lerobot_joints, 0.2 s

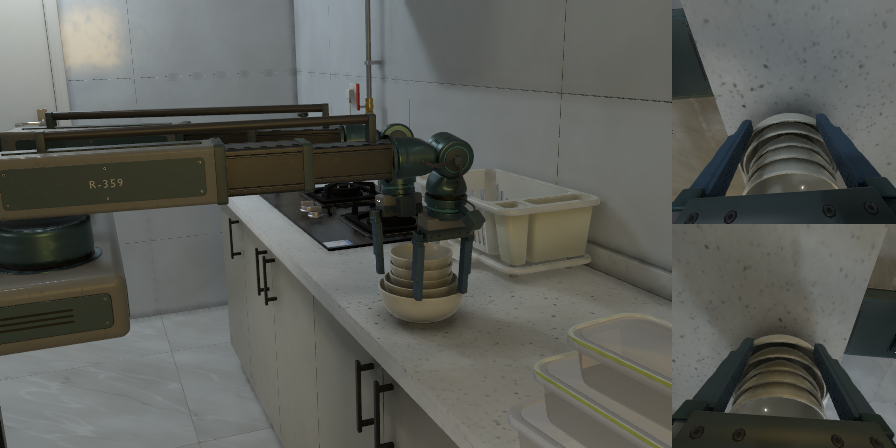R joints 5 109 109 5 -90 -95, 667 -206 78, 0 10 -100, -100 0 0, 75. L joints -18 108 137 6 -88 -72, 665 -54 78, 0 -11 -99, 100 0 0, 80. Torso joints 657. Camera 130 -1207 489, 32 91 -25, 94 -34 -3
{"right_j1.pos": 5.5, "right_j2.pos": 109.1, "right_j3.pos": 109.1, "right_j4.pos": 5.5, "right_j5.pos": -90.4, "right_j6.pos": -95.5, "right_grip.pos": 94, "left_j1.pos": -17.8, "left_j2.pos": 108.0, "left_j3.pos": 137.4, "left_j4.pos": 6.1, "left_j5.pos": -88.1, "left_j6.pos": -72.1, "left_grip.pos": 99, "t1.pos": 656.6}

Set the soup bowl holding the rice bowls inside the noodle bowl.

{"right_j1.pos": 6.9, "right_j2.pos": 109.9, "right_j3.pos": 109.9, "right_j4.pos": 5.7, "right_j5.pos": -90.6, "right_j6.pos": -96.9, "right_grip.pos": 100, "left_j1.pos": -16.5, "left_j2.pos": 105.6, "left_j3.pos": 134.8, "left_j4.pos": 6.4, "left_j5.pos": -88.2, "left_j6.pos": -73.6, "left_grip.pos": 99, "t1.pos": 656.3}
